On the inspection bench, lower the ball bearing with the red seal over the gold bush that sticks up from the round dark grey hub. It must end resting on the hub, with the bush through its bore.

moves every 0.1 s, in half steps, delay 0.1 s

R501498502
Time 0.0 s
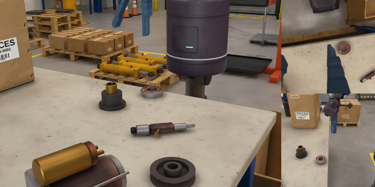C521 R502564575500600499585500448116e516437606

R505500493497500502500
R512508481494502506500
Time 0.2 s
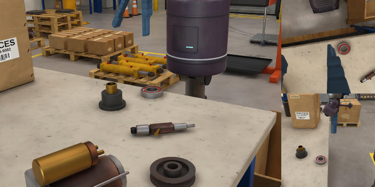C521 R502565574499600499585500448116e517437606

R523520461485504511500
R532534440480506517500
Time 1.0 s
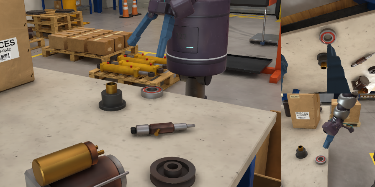C521 R514581549473591469580503440116e550454588

R513536460469508523500
R509536464469508523500
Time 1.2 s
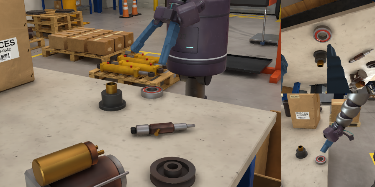C521 R516586544466585461578502437116e562464584

R505534469470508524500
R500534477472508523500
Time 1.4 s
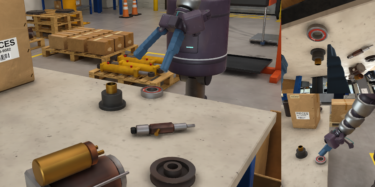C521 R517590540458578453576502435116e575476583

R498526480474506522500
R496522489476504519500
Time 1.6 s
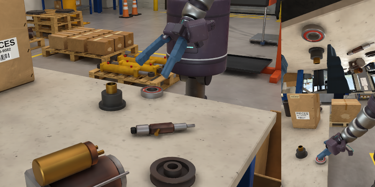C521 R517593537452570447574501433116e585488583

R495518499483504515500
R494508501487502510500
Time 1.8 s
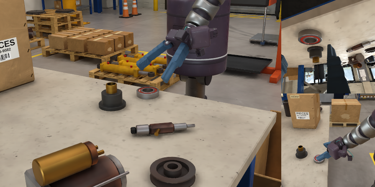C521 R517596536447564444573500432116e591497585

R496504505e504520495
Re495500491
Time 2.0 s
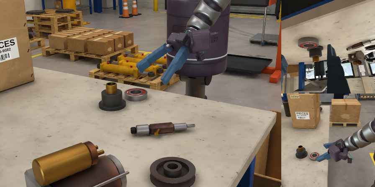C521 R516597537446561442573500432116e592500584

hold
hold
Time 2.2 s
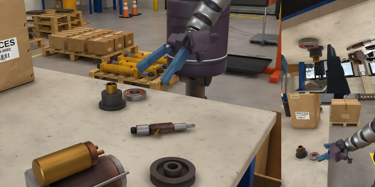C521 R516597537446561442573500432116e591500584

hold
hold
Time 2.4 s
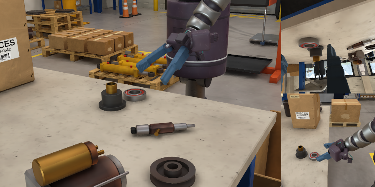C521 R516597537446561442573500432116e591499584

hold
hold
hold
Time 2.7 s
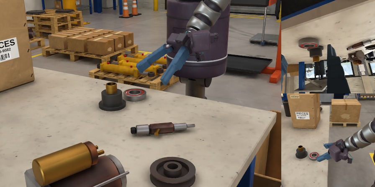C521 R516597537446561442573500432116e591500584

R485496497
R466496490
R450498483500496500500
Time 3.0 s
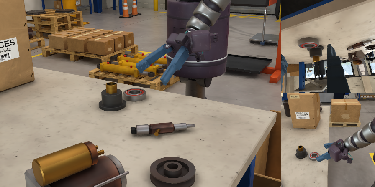C521 R513597535446561442573500432116e587499583

R444500479498494501500
R447512480498492501500
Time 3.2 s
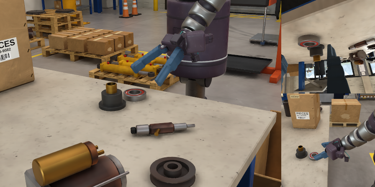C521 R508597533446561442574501433116e580500581

R454526485497490499500
R468538493497488499500
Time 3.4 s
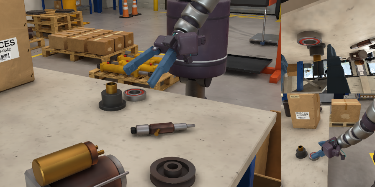C521 R502599531448561440576501435116e573502579

R483540503497488499484
R492530507
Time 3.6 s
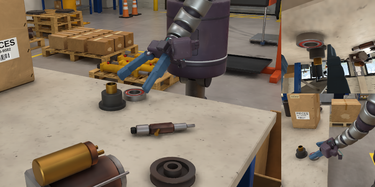C521 R499603530450560438578500438116e568507578

R493518509500494500460
R496506505500496500460
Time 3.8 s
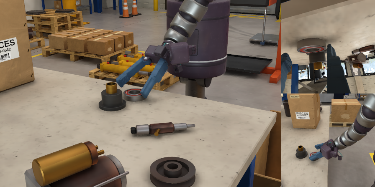C521 R499607531452560436580500440097e566509578

hold
hold
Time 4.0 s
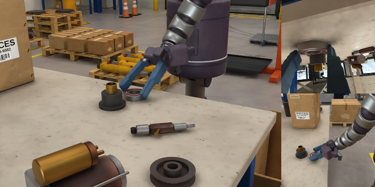C521 R498607531452560436581500441079e565510578

R499484503
R497468502
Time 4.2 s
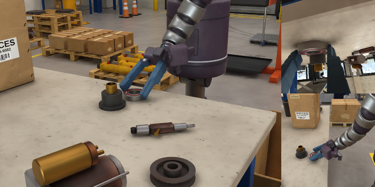C521 R498607531452560436581500441078e566509578

R495444499
R491424493498498501500
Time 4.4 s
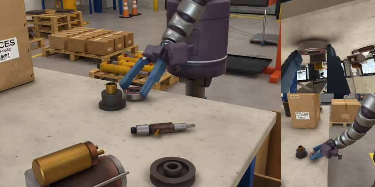C521 R497602531453561436580500441078e565504579

R483412482499494503500
R470410473499492503500
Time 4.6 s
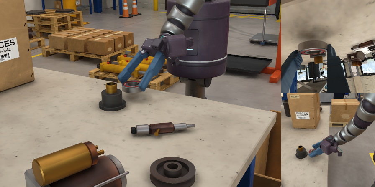C521 R496593529454561435582500442078e564496580

R454426462498488501500
R444448452498486501500
